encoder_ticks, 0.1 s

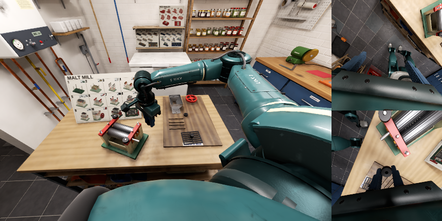R joints 94 42 -100 109 -89 83 -40, 431 -161 166, 0 -1 -100, 96 27 -1, 26. L joints 128 70 -93 127 121 -107 62, 298 271 368, 0 0 -100, 0 -100 0, 110. Torso joints 486. Base. Head -32 43. Camera 100 -44 560, 62 -39 -68, -53 -85 0
3116,2529,913,3284,1030,2989,1597,26,3506,2842,985,3497,3425,828,2753,110,486,0,0,2048,1686,2536

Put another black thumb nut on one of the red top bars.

3112,2442,925,3213,1039,2993,1444,0,3503,2845,984,3500,3422,831,2753,110,489,0,0,2048,1687,2536
